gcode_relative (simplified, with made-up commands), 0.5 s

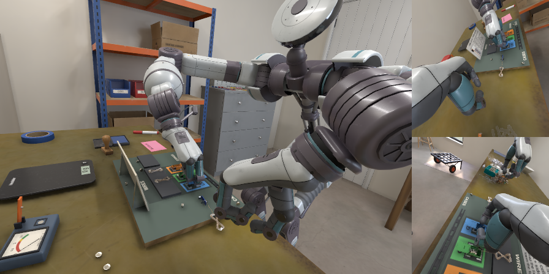R 639 58 34, -18 0 -98, 9 100 -2, 4, tips 24 40 134, 27 73 135, 9 55 79. L 694 340 106, 0 0 -100, -50 87 0, 3, tips 24 -42 133, 27 -76 136, 9 -54 93. Base. Camera 918 526 357, -53 -79 -31, -84 53 9

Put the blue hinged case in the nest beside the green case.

T1 G91 G1 X0.2 Y1.5 Z-9.2 A0.4 B3.4 C2.1 S0.0
T2 G91 G1 X0.0 Y0.0 Z0.0 A0.0 B0.0 C0.0 S3.0
